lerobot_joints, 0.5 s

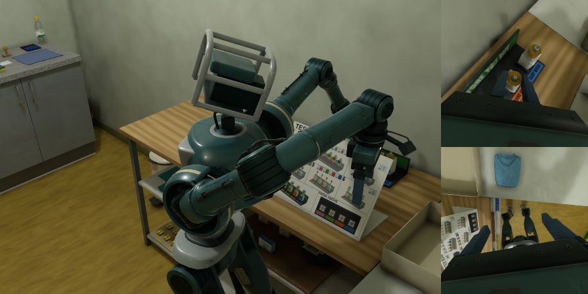R joints 134 18 -102 84 -49 98 -116, 413 -49 446, 0 0 -100, 0 -100 0, 110. L joints -30 116 -58 72 -117 -43 -118, 299 736 117, 64 8 -76, 13 -99 0, 29. Torso joints 439. Base. Camera 554 -971 1073, -43 75 -50, 88 47 -4
{"right_j1.pos": 134.3, "right_j2.pos": 18.2, "right_j3.pos": -102.3, "right_j4.pos": 83.6, "right_j5.pos": -48.9, "right_j6.pos": 97.7, "right_j7.pos": -116.5, "right_grip.pos": 100, "left_j1.pos": -30.4, "left_j2.pos": 116.0, "left_j3.pos": -57.8, "left_j4.pos": 72.2, "left_j5.pos": -116.7, "left_j6.pos": -43.4, "left_j7.pos": -118.0, "left_grip.pos": 26, "t1.pos": 438.8, "forward.pos": 0.0, "left.pos": 0.0, "turn_left.pos": 0.0}

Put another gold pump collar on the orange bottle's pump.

{"right_j1.pos": 134.2, "right_j2.pos": 18.1, "right_j3.pos": -102.3, "right_j4.pos": 83.5, "right_j5.pos": -48.9, "right_j6.pos": 97.7, "right_j7.pos": -116.5, "right_grip.pos": 100, "left_j1.pos": -31.8, "left_j2.pos": 114.6, "left_j3.pos": -56.4, "left_j4.pos": 69.9, "left_j5.pos": -118.7, "left_j6.pos": -45.0, "left_j7.pos": -118.0, "left_grip.pos": 0, "t1.pos": 438.8, "forward.pos": -0.1, "left.pos": 0.0, "turn_left.pos": 0.0}
